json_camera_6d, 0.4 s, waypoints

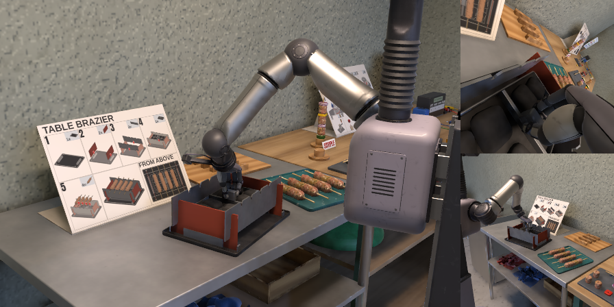R -7 109 1480, 1 94 33, 38 -31 87, 8, tips 12 29 104, 17 50 106, 3 49 105, -11 47 102. Base. Camera 641, 2 -95 -30
{"arm": {"position": [-0.007, 0.109, 1.480], "rotation": [-0.925, -0.113, 0.362, 0.379, -0.313, 0.871], "gripper": 0.008, "thumb": [0.012, 0.029, 0.104], "index": [0.017, 0.050, 0.106], "middle": [0.003, 0.049, 0.105], "ring": [-0.011, 0.047, 0.102]}, "base": [0.000, 0.000, 0.000]}

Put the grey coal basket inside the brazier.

{"arm": {"position": [-0.006, 0.132, 1.487], "rotation": [-0.925, -0.114, 0.362, 0.379, -0.312, 0.871], "gripper": 0.000, "thumb": [0.013, 0.062, 0.086], "index": [0.017, 0.028, 0.096], "middle": [0.004, 0.040, 0.101], "ring": [-0.009, 0.042, 0.100]}, "base": [0.000, 0.000, 0.000]}
